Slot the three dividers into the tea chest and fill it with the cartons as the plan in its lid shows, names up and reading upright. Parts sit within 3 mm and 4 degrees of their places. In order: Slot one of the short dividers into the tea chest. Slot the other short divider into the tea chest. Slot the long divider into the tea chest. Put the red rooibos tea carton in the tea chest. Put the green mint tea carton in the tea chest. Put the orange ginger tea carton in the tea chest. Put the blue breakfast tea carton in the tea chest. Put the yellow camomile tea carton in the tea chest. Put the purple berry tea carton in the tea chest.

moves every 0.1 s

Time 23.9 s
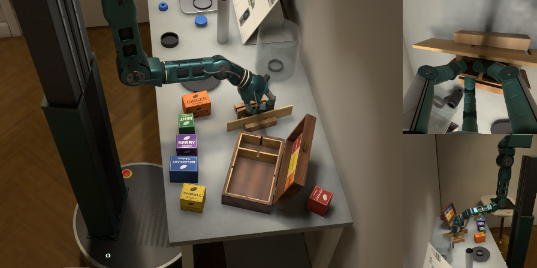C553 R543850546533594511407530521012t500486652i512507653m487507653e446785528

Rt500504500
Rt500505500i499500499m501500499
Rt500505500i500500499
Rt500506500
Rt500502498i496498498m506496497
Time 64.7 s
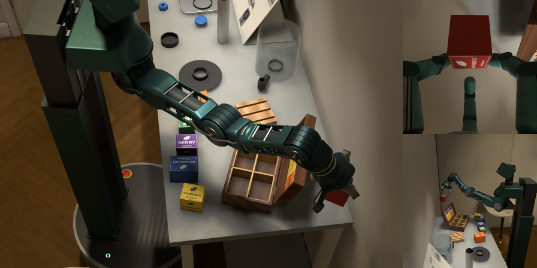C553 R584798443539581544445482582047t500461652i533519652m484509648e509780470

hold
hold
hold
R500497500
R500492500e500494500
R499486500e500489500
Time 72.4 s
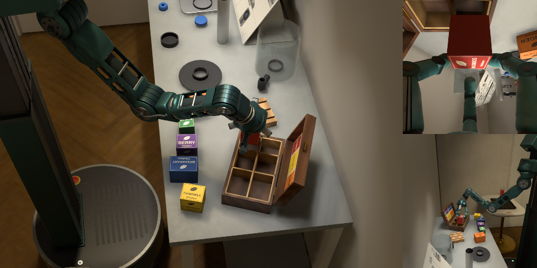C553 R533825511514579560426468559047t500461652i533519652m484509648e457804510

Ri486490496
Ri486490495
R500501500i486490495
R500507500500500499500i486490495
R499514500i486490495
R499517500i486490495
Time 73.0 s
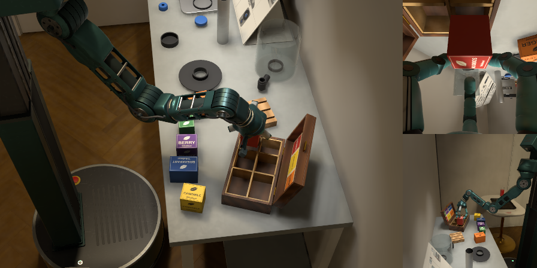C553 R532829511515579560426469559047t500461652i533519652m484509648e455805510

R500518500i486490496
R500519500i486490496
R500519500i486490496
R500518500i486490495
R500517500i486490495
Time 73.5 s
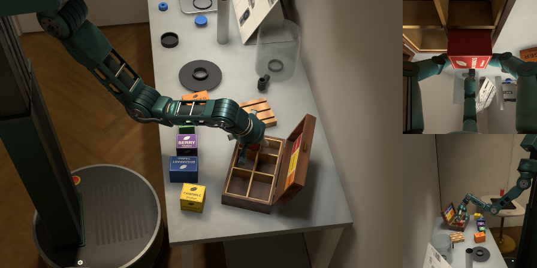C553 R532839511515578560426469559047t500461652i533519653m484509648e453807511

R500513500i486490495
R500509500i486490495
R500505500i486490495
Ri486490495
Ri486490496
Ri486490496
Rt500509498i489493497
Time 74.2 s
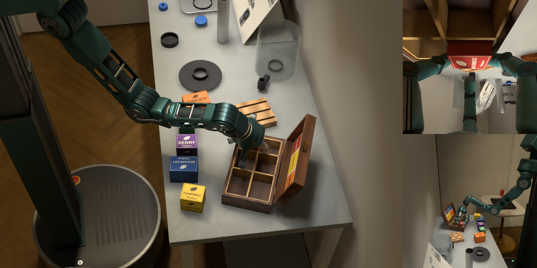C553 R532843511515579560426469559047t500461652i533519653m484509648e451808512

Rt500503499i496497499
R500500501t500499500i501500500
Rt500499500m499501500
Rt500499500i501501500m498501500
Rt500498500i501501500m497502501
Rt500495500i504503500m492505502
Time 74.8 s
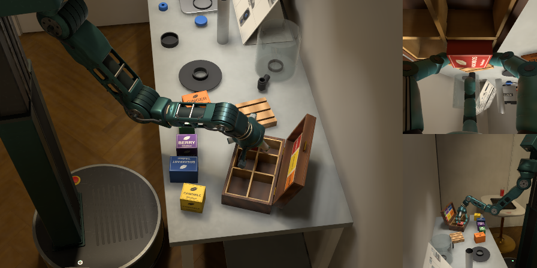C553 R532843511515579560426469559052t500458652i535520653m483510648e451808512

Rt500493500i505503500m484509504
Rt500496500i503502500m483510503
Rt500501500i501500500m487508502
Rt500503500
R500498500t500503500m496502501
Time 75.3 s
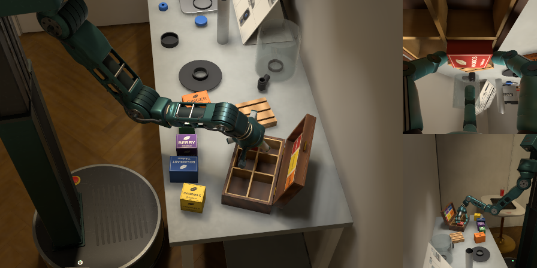C553 R532843511515579560426469559071t500455652i539522653m464521652e451808512

R500492500
R500485501501502499500t500498500i502501500m496502501
R499480503504509499500m497502500
R498480504507516499500
R495482506511524498500
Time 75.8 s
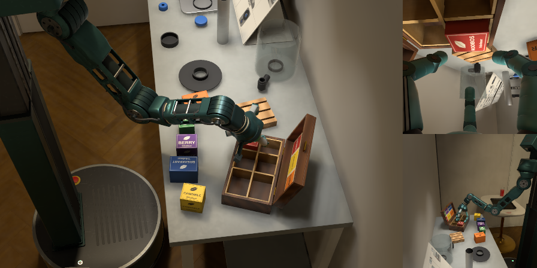C553 R532835512524575562433467567076t500454652i540523653m460523652e450809513

R493485508515530498500
R492488509517532498500
R491490510518532498500
R490492510520532498500
R489494510521532499500
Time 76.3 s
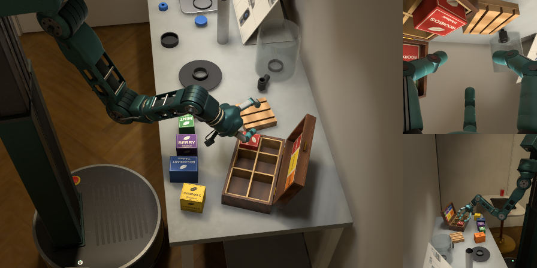C553 R529828517563554556477444580076t500454652i540523653m460523652e434819520

R489495510521531499500
R488496509521531499500
R487497509521530499500
R487497508522530498500
R487498507522530498500
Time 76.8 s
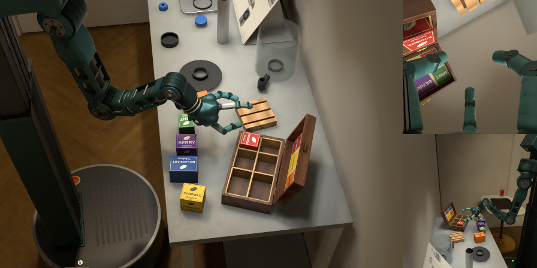C553 R523825521590535527516417553076t500454652i540523653m460523652e418824528

R486500506522530498500
R485501505521529498500
R485501505521529497500
R484501504521529497500
R483502504521528497500
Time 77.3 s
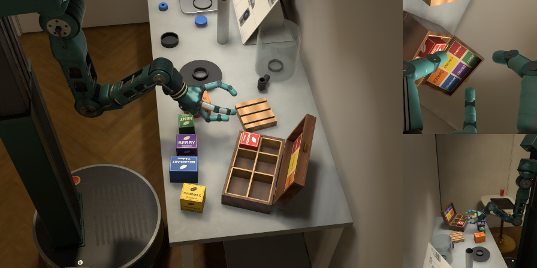C553 R514825523595527486528404503076t500454652i540523653m460523652e407825532

R483503504521528496500
R483503504520529496500
R482504505520529496500
R481504505520529496500
R480504505521530495500
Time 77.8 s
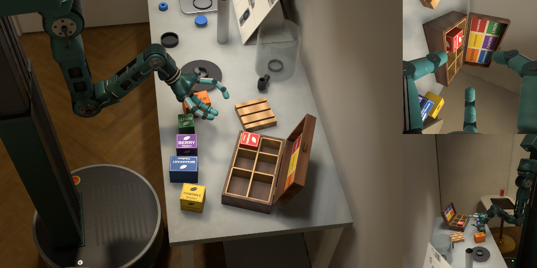C553 R504827525579533449509411456076t500454652i540523653m460523652e405825532

R480504506521531494500
R480504507520531494500
R480504507519531494500
R480505508519531493500
R481506508519532493500
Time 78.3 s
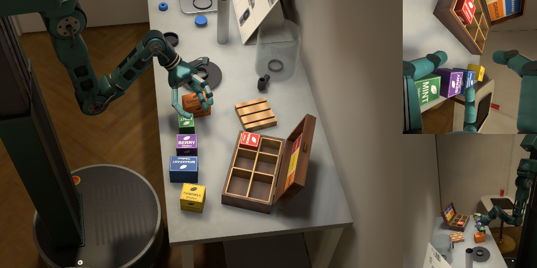C553 R492830528547549427465434433076t500454652i540523653m460523652e409825534

R482507507518531493500
R484508507516530493500
R487507506513525494500
R490506504509519495500
R493505503507514496500
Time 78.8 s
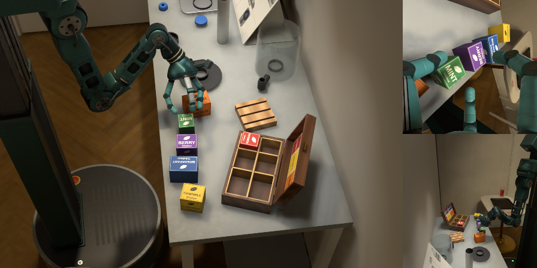C553 R483834531516566426428457446076t500454652i540523653m460523652e413825537

R495505502506511497500
R496504501504510498500
R496504501503508498500
R498502502502504499500
hold
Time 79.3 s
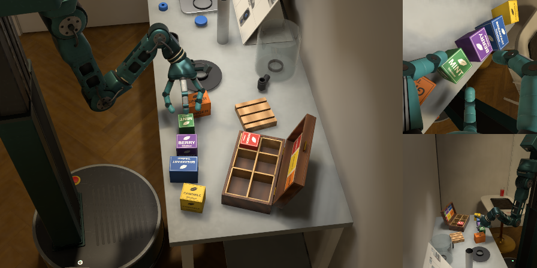C553 R481836532508571430418464455076t500454652i540523653m460523652e414825537

R500500500
hold
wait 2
R500506496500501500500
R500513493t500503500i497499500m502499500
R501516491t500505500i496497500m504498500
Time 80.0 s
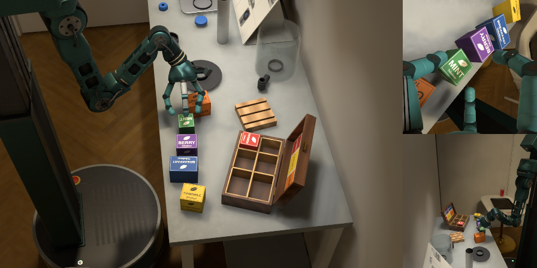C553 R481839531507571430417464456076t500454652i540523653m460523652e412825536

R501515491500500499500t500505500
R501512492t500501500i498499500m501499500
R501509495t500505499i494496498m506497499
Rt500501500i498499500m502499500
R500501499t500504499i495497499m505497499
